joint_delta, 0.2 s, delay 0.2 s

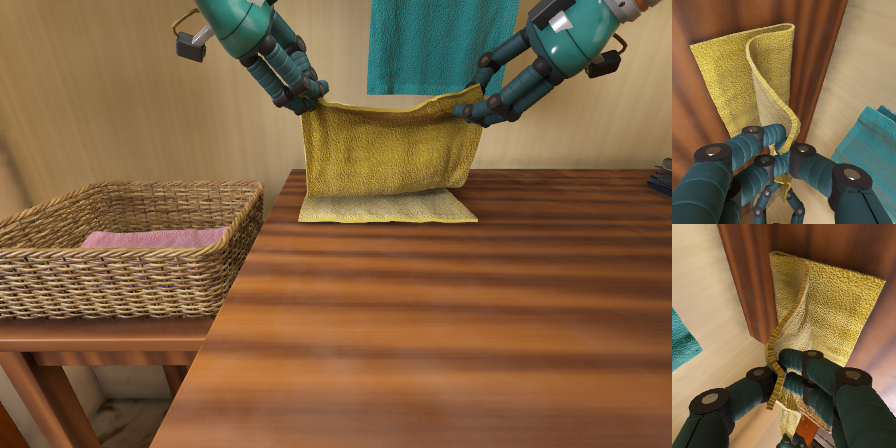R joints 79 77 -49 109 -99 44 40, 612 -170 930, 54 52 -66, -77 -1 -64, 0, tips 0 -6 146, 12 4 146, -12 5 147. L joints 94 62 -59 112 -117 51 66, 597 28 948, 54 -54 -65, 77 0 64, 0, tips 0 1 144, 12 -7 147, -12 5 142. Torso joints 396. Base. Head 0 24. Camera 190 0 955, 91 0 -41, 0 -100 0

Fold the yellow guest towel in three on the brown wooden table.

R456523494558468486547500t500526484i500481490m500478488 L462501494562452524562500t500477485i500523488m500508495 T501 B500500500
